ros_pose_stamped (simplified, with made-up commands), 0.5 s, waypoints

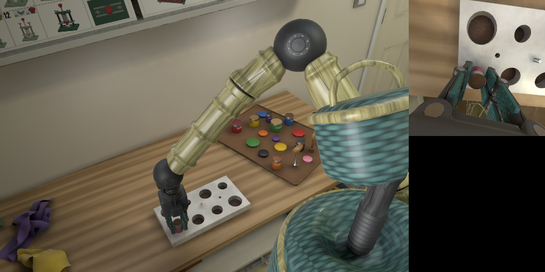R 475 273 62, 1 1 -100, -1 -100 -1, 28. Camera -194 346 949, 75 -21 -63, -32 -94 -7
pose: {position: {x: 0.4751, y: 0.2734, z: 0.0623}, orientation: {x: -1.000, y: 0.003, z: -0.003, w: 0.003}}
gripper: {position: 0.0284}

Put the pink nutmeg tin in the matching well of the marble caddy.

pose: {position: {x: 0.4751, y: 0.2735, z: 0.0565}, orientation: {x: -1.000, y: 0.000, z: 0.000, w: 0.000}}
gripper: {position: 0.0194}
